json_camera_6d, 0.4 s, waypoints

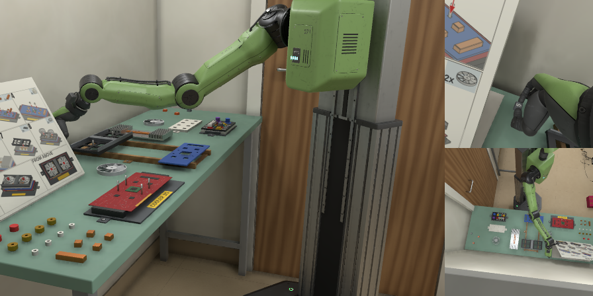R -510 5 1383, -14 99 4, -93 -15 34, 5, tips 18 32 107, 18 60 108, 7 43 65, -10 41 57. Base. Camera 454, 3 -96 -28
{"arm": {"position": [-0.510, 0.005, 1.383], "rotation": [-0.339, -0.014, -0.941, -0.930, -0.147, 0.337], "gripper": 0.005, "thumb": [0.018, 0.032, 0.107], "index": [0.018, 0.060, 0.108], "middle": [0.007, 0.043, 0.065], "ring": [-0.010, 0.041, 0.057]}, "base": [0.000, 0.000, 0.000]}

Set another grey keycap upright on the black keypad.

{"arm": {"position": [-0.507, -0.025, 1.375], "rotation": [-0.341, -0.004, -0.940, -0.929, -0.149, 0.337], "gripper": 0.000, "thumb": [0.018, 0.037, 0.104], "index": [0.019, 0.054, 0.105], "middle": [0.007, 0.045, 0.063], "ring": [-0.010, 0.043, 0.056]}, "base": [0.000, 0.000, 0.000]}
